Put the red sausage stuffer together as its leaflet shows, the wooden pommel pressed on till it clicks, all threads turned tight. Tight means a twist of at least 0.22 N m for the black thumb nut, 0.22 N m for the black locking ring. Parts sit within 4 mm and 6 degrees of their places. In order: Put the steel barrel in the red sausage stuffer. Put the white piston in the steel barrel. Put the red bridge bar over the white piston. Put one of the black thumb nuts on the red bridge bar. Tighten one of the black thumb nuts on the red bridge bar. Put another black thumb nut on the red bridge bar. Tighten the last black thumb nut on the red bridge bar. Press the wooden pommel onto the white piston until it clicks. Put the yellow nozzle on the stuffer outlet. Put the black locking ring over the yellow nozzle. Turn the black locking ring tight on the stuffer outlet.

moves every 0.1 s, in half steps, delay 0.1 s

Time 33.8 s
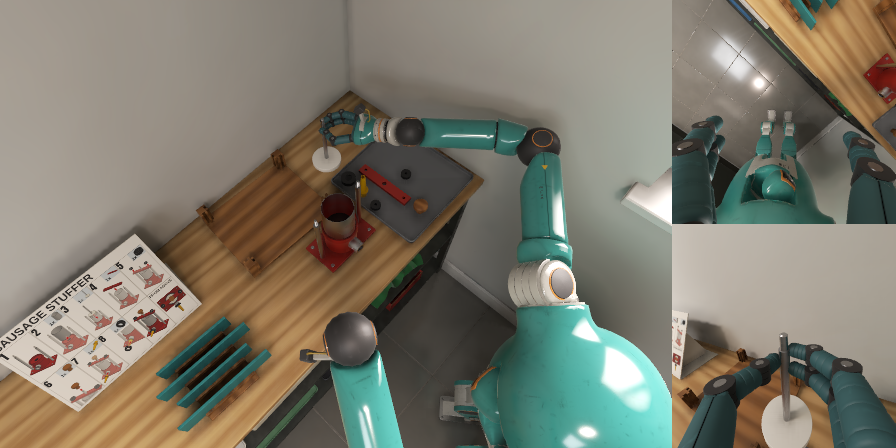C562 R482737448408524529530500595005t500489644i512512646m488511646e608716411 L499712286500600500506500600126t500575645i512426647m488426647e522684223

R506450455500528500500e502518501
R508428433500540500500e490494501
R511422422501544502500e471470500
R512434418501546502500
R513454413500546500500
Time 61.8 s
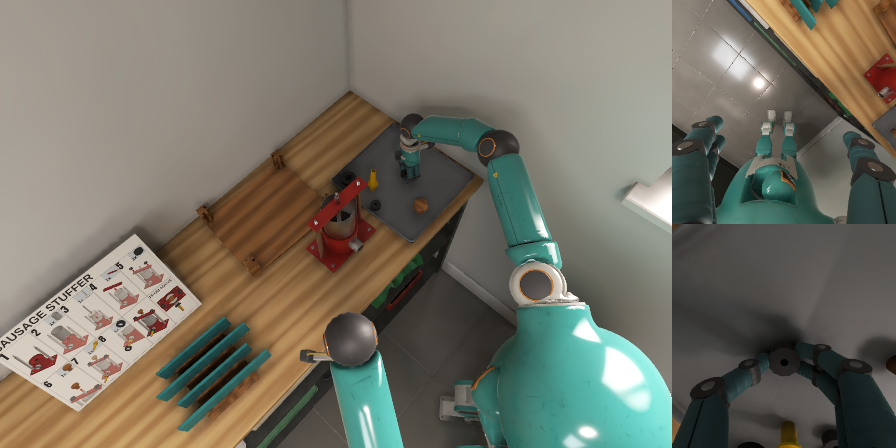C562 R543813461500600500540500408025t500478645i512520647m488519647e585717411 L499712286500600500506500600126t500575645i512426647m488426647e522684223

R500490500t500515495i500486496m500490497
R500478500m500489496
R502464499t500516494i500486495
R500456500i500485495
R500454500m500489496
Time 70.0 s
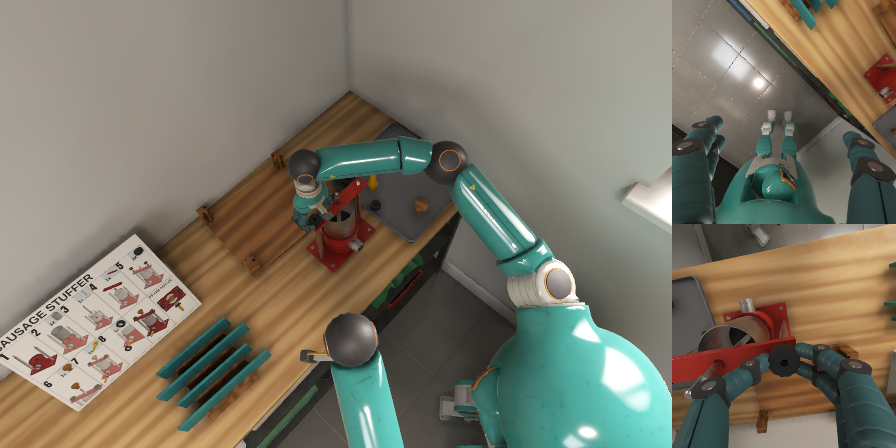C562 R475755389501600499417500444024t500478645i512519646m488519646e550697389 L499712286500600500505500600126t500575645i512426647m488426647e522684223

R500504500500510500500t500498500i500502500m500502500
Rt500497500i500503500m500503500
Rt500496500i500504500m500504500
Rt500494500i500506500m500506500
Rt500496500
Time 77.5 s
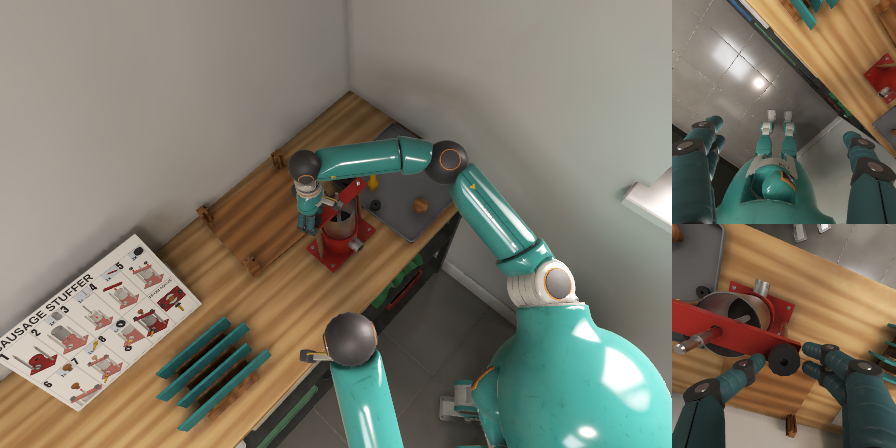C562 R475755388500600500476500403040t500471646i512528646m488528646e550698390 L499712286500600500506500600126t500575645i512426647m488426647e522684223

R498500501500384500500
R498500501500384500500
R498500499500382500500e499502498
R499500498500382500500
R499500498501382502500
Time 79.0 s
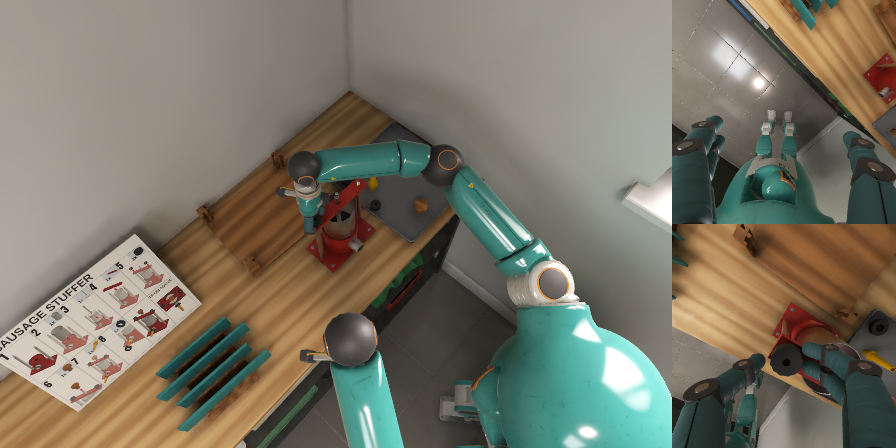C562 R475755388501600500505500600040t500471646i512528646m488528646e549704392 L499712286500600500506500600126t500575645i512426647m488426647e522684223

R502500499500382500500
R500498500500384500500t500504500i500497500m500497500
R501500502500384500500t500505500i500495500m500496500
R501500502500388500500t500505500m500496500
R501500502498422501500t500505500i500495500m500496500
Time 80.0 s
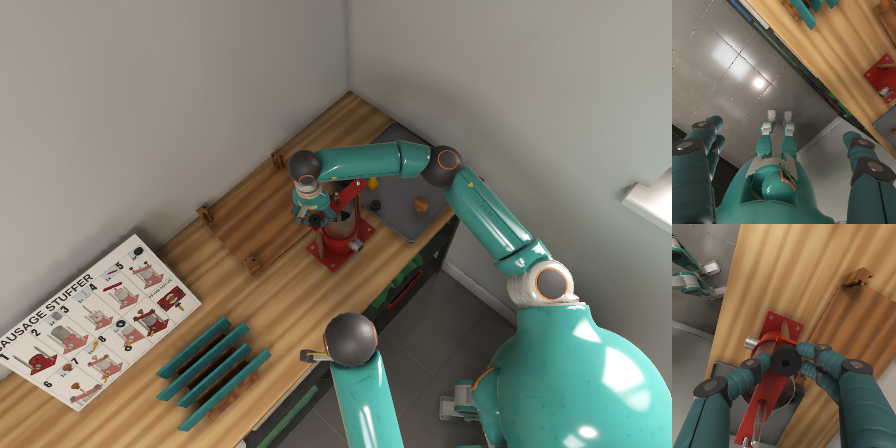C562 R475755388501600500407501538027t500478646i512521647m488524646e549706393 L499712286500600500506500600126t500575645i512426647m488426647e522684223

R500502500499616498500t500507497i500495498m500494499
R500500500499618498500t500507498i500494498m500494499
R500500500500618500500t500509497i500493498m500493498e501488498
R500500500500618500500t500510497i500492498m500492498
R500500500500618500500t500512496i500490497m500491498
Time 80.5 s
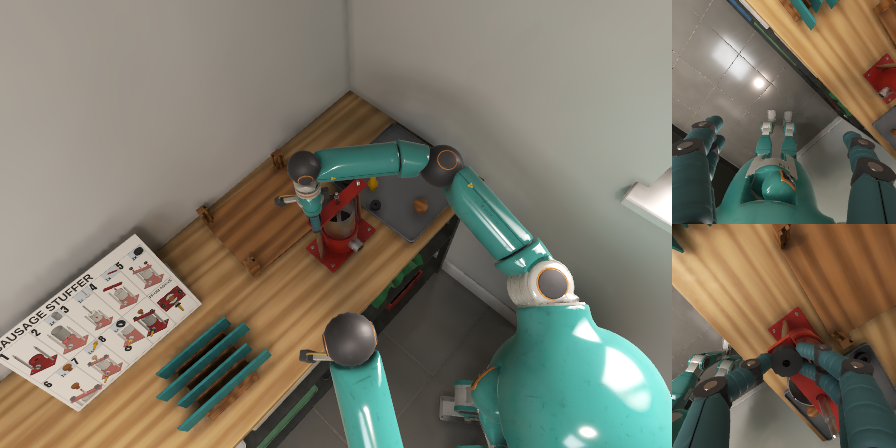C562 R475755388501600500489500599025t500480645i512521646m488523646e549704392 L499712286500600500506500600126t500575645i512426647m488426647e522684223

R502500499499618498500t500513495i500489496m500490497
R502500499499618498500t500514495m500489497
R502500499499618498500m500490497
R502500499500618500500e502490499
R501500498500618500500
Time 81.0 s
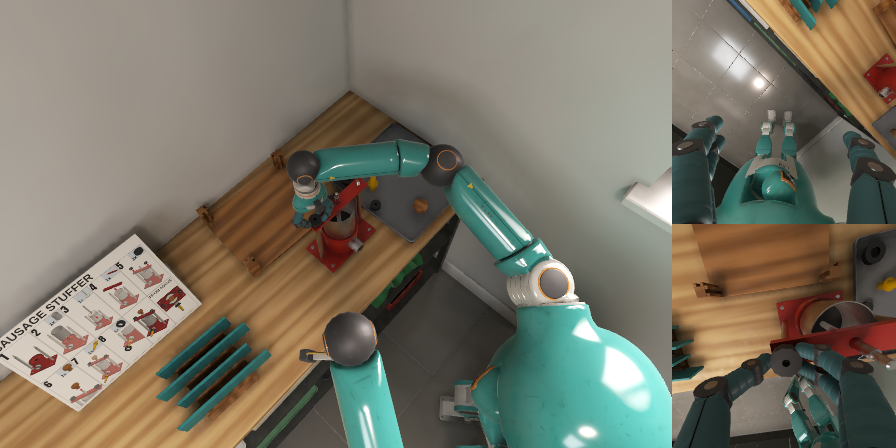C562 R474756388501600500584500554024t500480645i512520646m488522646e549703392 L499712287500600500506500600126t500575645i512426647m488426647e522684223

R501500498499616498500
R501500498499616498500
R503500497500618500500e502490499
R503500495500618500500
R501500496498618501500
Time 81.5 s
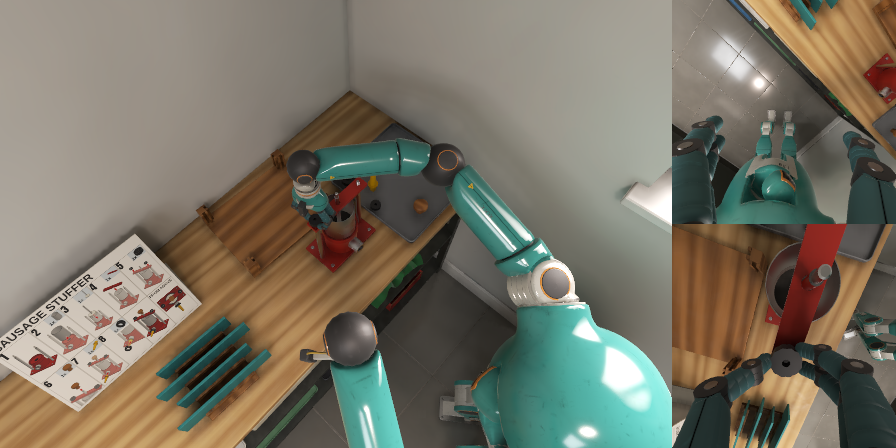C562 R475756389501600500586500449024t500480645i512520646m488522646e549701391 L499712287500600500505500600126t500575645i512426647m488426647e522684223

R501500496498618501500
R501500496500616500500e501488496 Le500502500
R501500496499616498500
R499500496498618499500
R499500496498618501500
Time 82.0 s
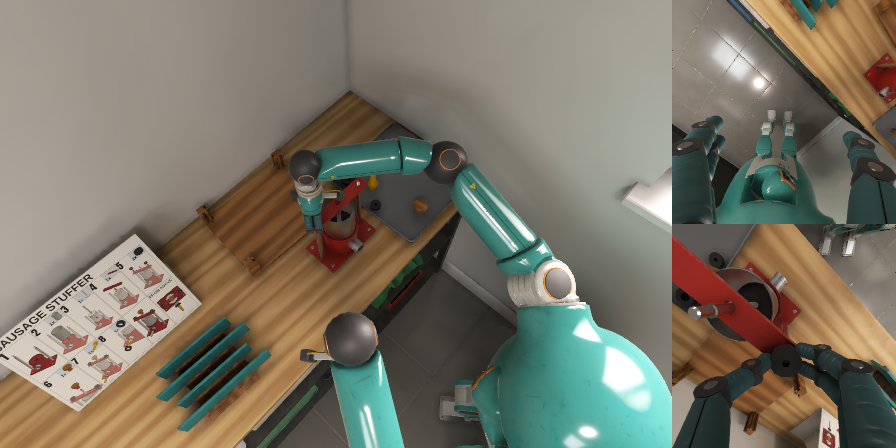C562 R475756389501600500492500400024t500480645i512520646m488521646e550699390 L499712286500600500506500600126t500575645i512426647m488426647e522684223

R499500496500618500500
R499500496500612500500t500511496i500492498m500492498e502486493
R497500497500578500500t500504498i500497499m500497499
R498500499500536500500t500499500i500501500m500501500
R498500499498512501500t500498500i500502500m500502500
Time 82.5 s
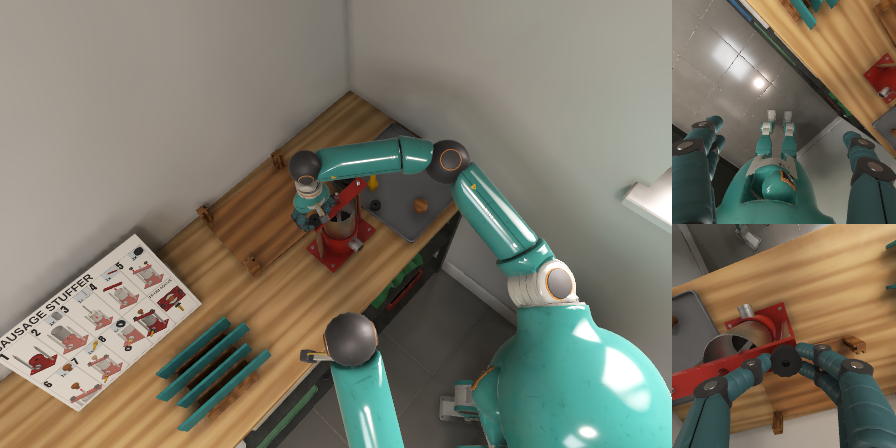C562 R476756388501600500412501452025t500479645i512520646m488522646e550697389 L499712286500600500506500600126t500575645i512426647m488426647e522684223

Rt500498500i500504500m500504500
R500500500500500500500t500497500i500505500m500505500
Rt500494500i500506500
Rt500494500
R500500500500496500500t500496500
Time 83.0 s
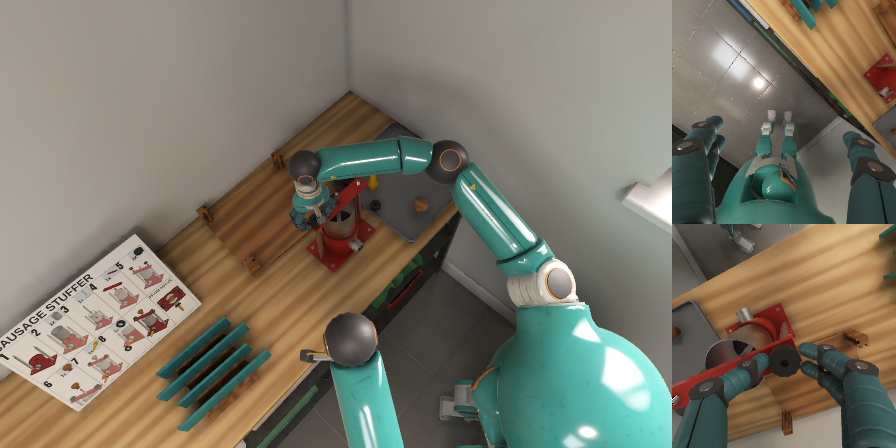C562 R475756388501600500410500457034t500474646i512525646m488526646e550697389 L499712286500600500506500600126t500575645i512426647m488426647e522684223

R500500500500468500500t500499500i500501501
R500500500500436500500
R500500500500408500500
R501500502500392500500
R501500502501384502500
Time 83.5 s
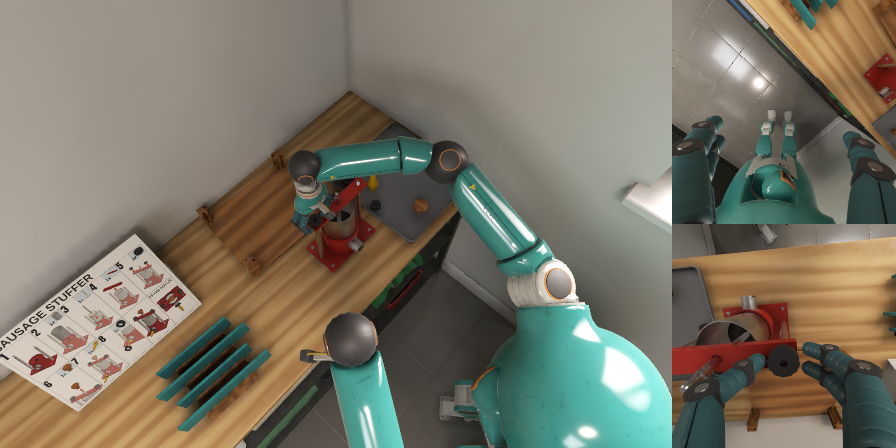C562 R475756388501600500437500422040t500471646i512528647m488527646e550698390 L499712286500600500506500600126t500575645i512426647m488426647e522684223

R498502501501382502500
R498500501500382500500e498506501
R498500501500382500500
R498500499500382500500
R500502500500384500500
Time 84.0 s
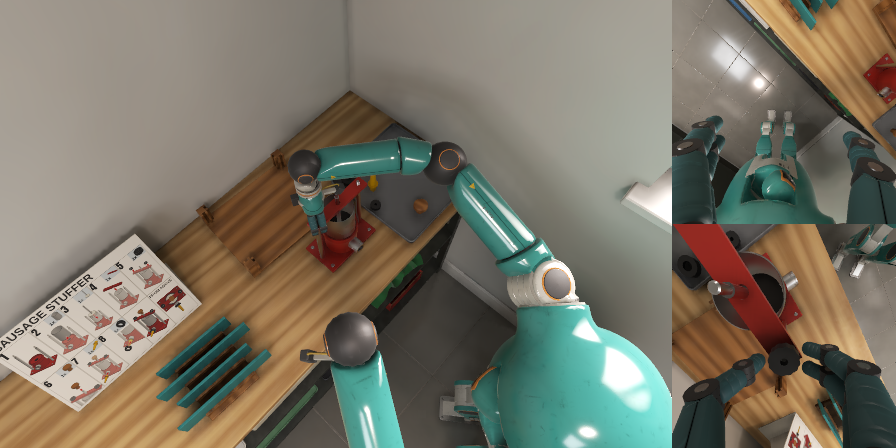C562 R475755388500600499541499409040t500471646i512528647m488527646e550700391 L499712286500600500506500600126t500575645i512426647m488426647e522684223

R499500498500384500500e502504499
R500500500501382502500
R499500498501382502500
R499500498500382500500
R499500498500382500500e498502501
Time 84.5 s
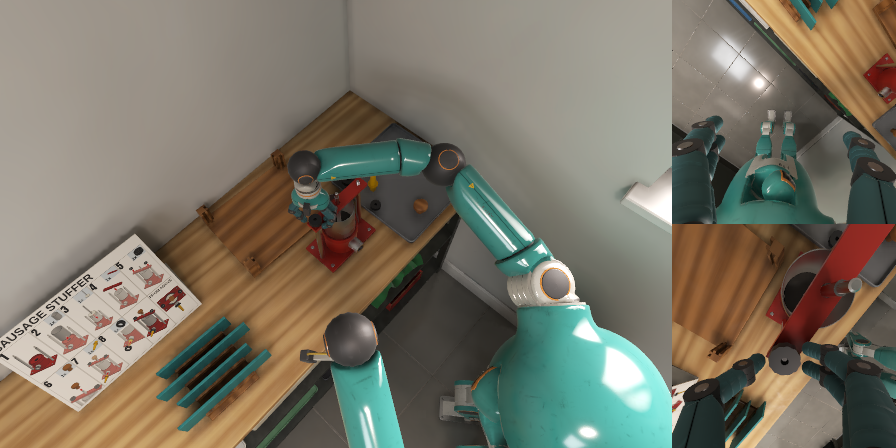C562 R475756388500600500600500496040t500471646i512528647m488527646e549702392 L499712286500600500506500600126t500575645i512426647m488426647e522684223

R500500500500382500500
R502500499501382502500
R502500499501384502500
R502500499500384500500
R502500499500382500500e498500501
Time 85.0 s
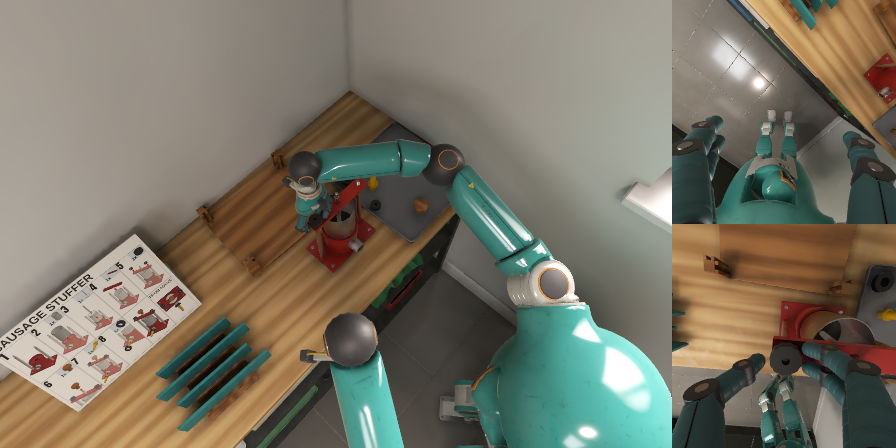C562 R475756388500600500548500588040t500471646i512528647m488527646e549704392 L499712286500600500506500600126t500575645i512426647m488426647e522684223

R500500500500382500500
R500498500500382500500
R502502499500382500500
R502500499500382500500t500504500i500496500m500498501
R501500502500382500500t500505500i500494500m500496501
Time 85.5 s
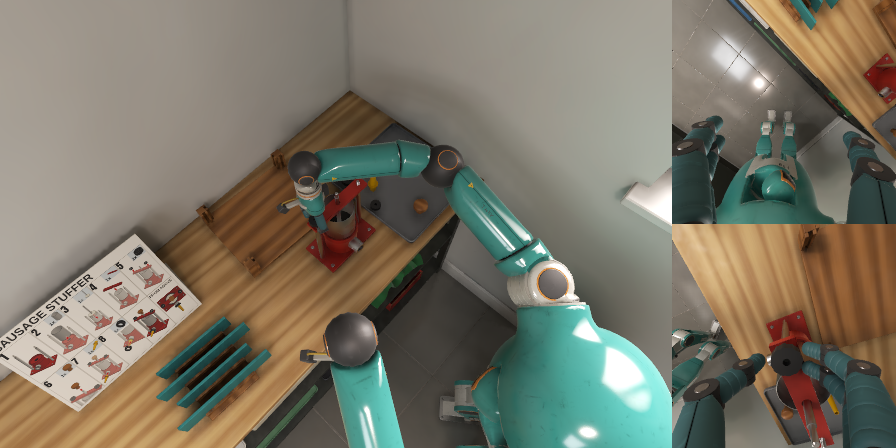C562 R475756388501600500442501582040t500471646i512528647m488527646e549705393 L499712286500600500506500600126t500575645i512426647m488426647e522684223

R501500502498388501500t500505500m500496500e500498500
R500500500500424500500t500505500i500494500m500494500
R500500500501468502500t500505500i500494500m500494500
R500500500500518500500t500505500i500494500m500499500
R500500500500562500500t500501499i500498499m500498499
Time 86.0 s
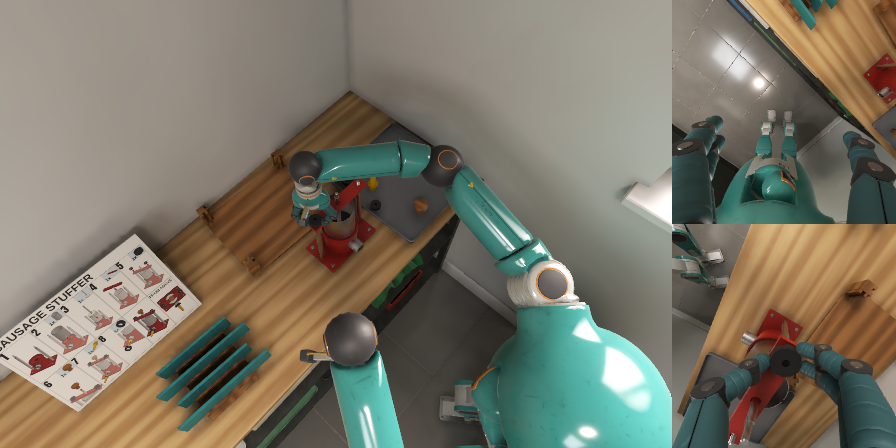C562 R475756388500600500401500516027t500478646i512521647m488523647e549706393 L499712286500600500506500600126t500575645i512426647m488426647e522684223

R500500500500592500500t500506498i500495498m500494498
R500500500500610500500t500510496i500492497m500489497
R500500500499616498500t500511496i500491497m500489497
R502500499499618498500t500512496i500490497m500488497
R502500499500618500500t500513495i500489496m500487496e499490498
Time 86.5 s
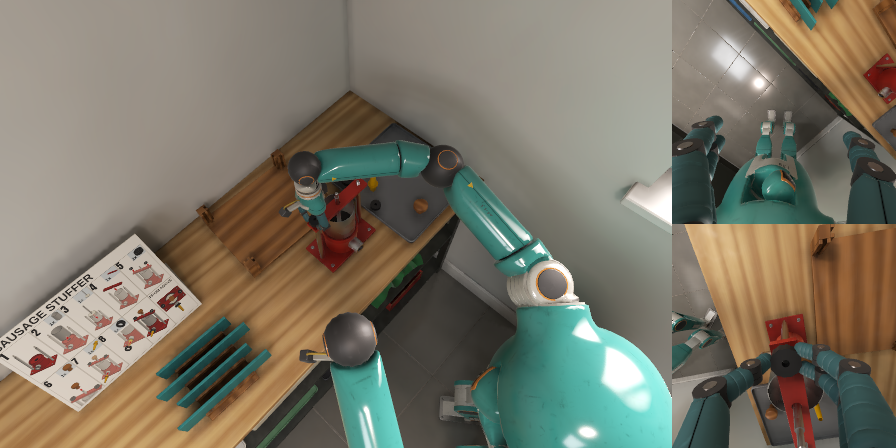C562 R475756388501600500447501585024t500479645i512519647m488522647e549705393 L499712286500600500506500600126t500575645i512426647m488426647e522684223

R502500499500618500500t500514495i500488496
R501500498500618500500
R501500498499618498500
R501500498498618499500
R501500498500618500500e501488498
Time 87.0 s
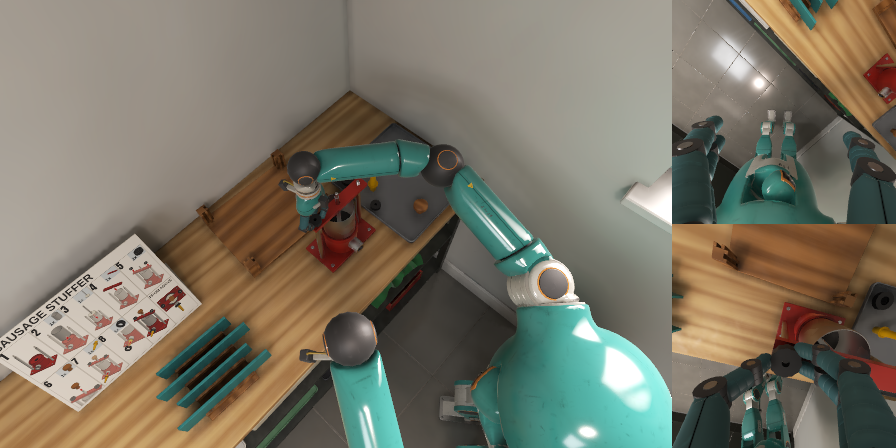C562 R475756388501600500553500585024t500480645i512519646m488522647e549704392 L499712287500600500506500600126t500575645i512426647m488426647e522684223

R503500497500616500500
R503500495499616498500
R501500496498618499500
R501500496500618500500
R501500496500618500500e499488498
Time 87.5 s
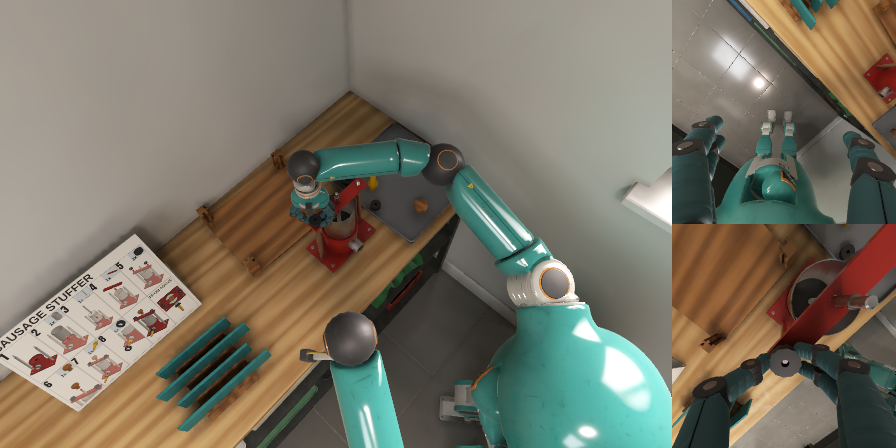C562 R475756389501600500600499490024t500479645i512518646m488521646e549702391 L499712287500600500506500600126t500575645i512426647m488426647e522684223

R501500496500618500500
R501500496500616500500
R499500496498616501500
R499500496498618501500
R499500496500618500500e500488494 Le500502500
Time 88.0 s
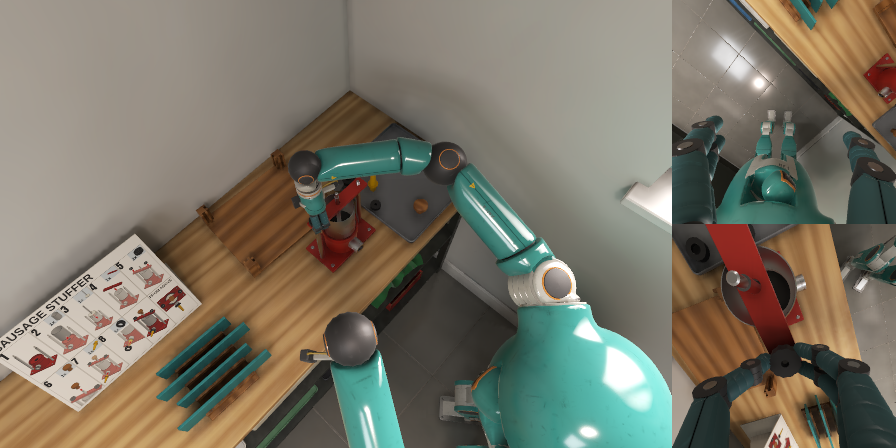C562 R475756389501600500536500407024t500479645i512518646m488521646e550700391 L499712286500600500506500600126t500575645i512426647m488426647e522684223

R499500496500618500500
R499500496500618500500
R499500498498618501500
R499500498498612501500t500512496i500492497m500491497
R499500498500576500500t500504499i500497499m500496499e500488494
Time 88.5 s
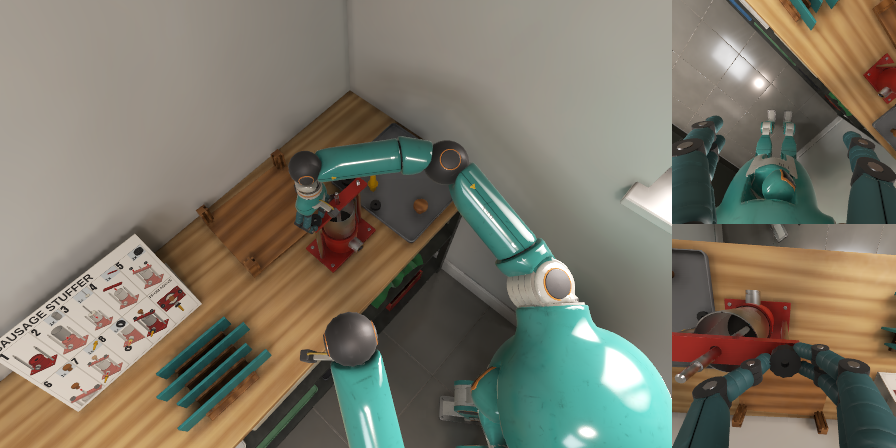C562 R476756388501600500432500427023t500479645i512518646m488521646e550698390 L499712286500600500506500600126t500575645i512426647m488426647e522684223

R499500498500536500500t500499500i500501500m500501500
R499500498500512500500t500498500i500502500m500502500
R500500500t500497500i500503500m500503500
Rt500496500i500504500m500504500
Rt500494500i500508500m500506500
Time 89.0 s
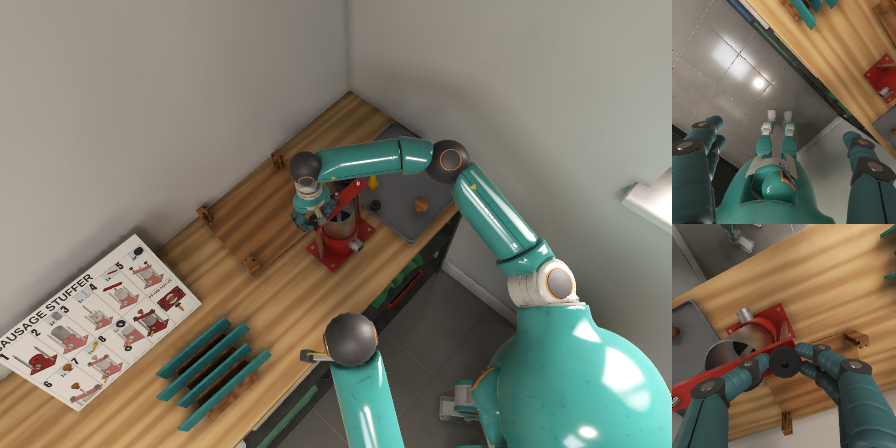C562 R476756388501600500410501456029t500477645i512520647m488524647e550697389 L499712286500600500506500600126t500575645i512426647m488426647e522684223

Rt500496500m500503500
R500500500500498500500
R498500501500472500500t500499500
R498500501500438500500
R499500502500410500500
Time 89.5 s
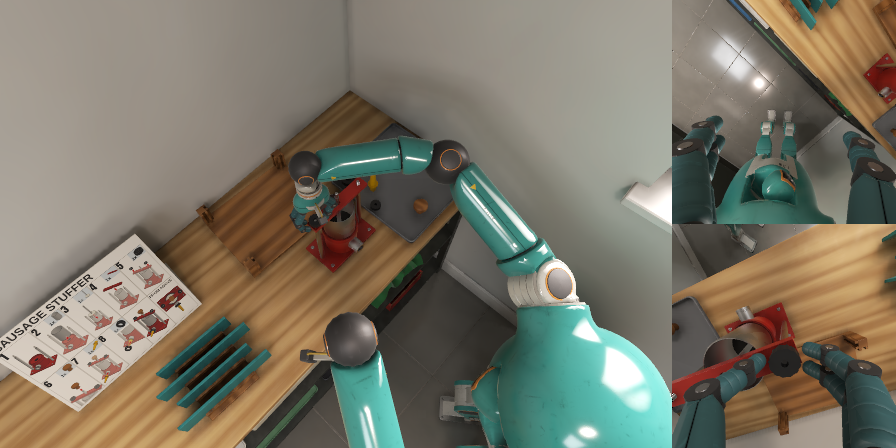C562 R475756388501600500414500449040t500471646i512528647m488528647e550697389 L499712286500600500506500600126t500575645i512426647m488426647e522684223

R499500502500394500500
R500500500500386500500
R500500500500382500500
R498500501500382500500
R498502501500382500500e499502498
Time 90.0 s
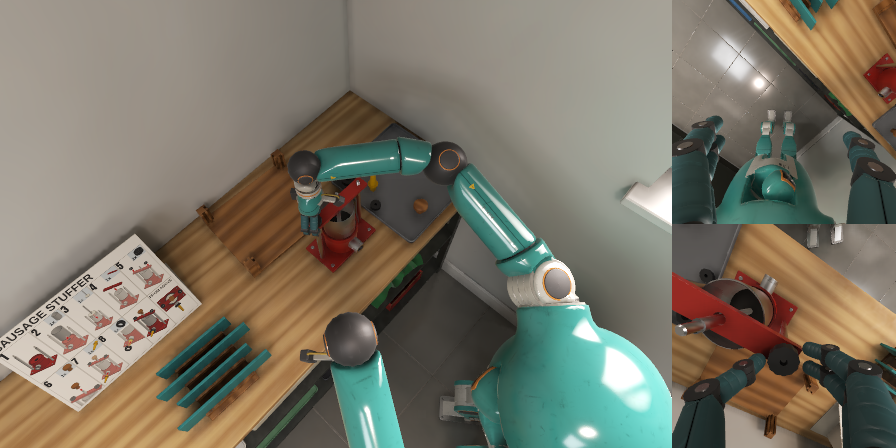C562 R475756388501600500495500400040t500471646i512528647m488528647e549700390 L499712286500600500506500600126t500575645i512426647m488426647e522684223

R498500501501382502500
R500498500501382502500
R500502500500384500500
R499502498500384500500
R499500498500382500500
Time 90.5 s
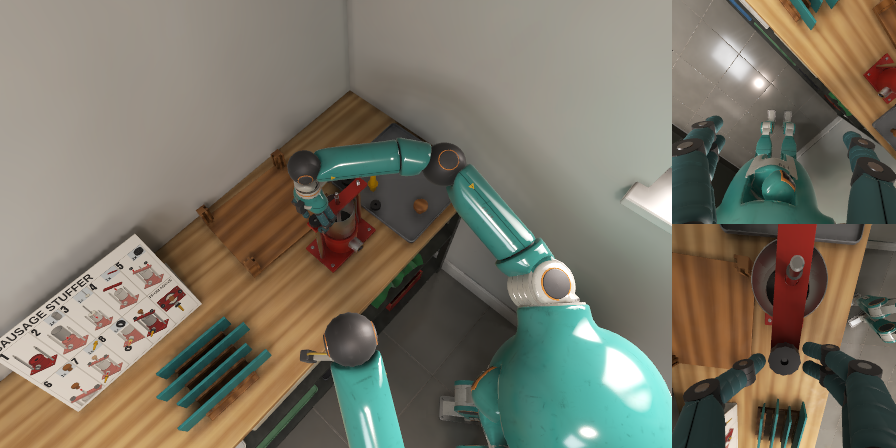C562 R475756388501600500587499452040t500471646i512528647m488528647e549701391 L499712286500600500506500600126t500575645i512426647m488426647e522684223

R499500498500382500500
R499500498501382502500e501498502
R500500500501382502500
R502498499500382500500
R502500499500384500500
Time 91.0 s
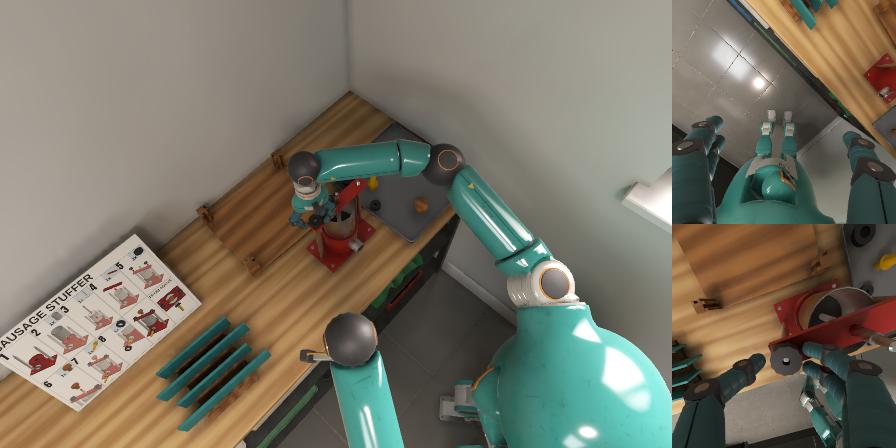C562 R475756388500600500582500557040t500471646i512528647m488528647e549703392 L499712286500600500506500600126t500575645i512426647m488426647e522684223

R500500500500382500500
R502500499500382500500
R502500499500382500500
R502500499500384500500e502500501
R500502500500382500500
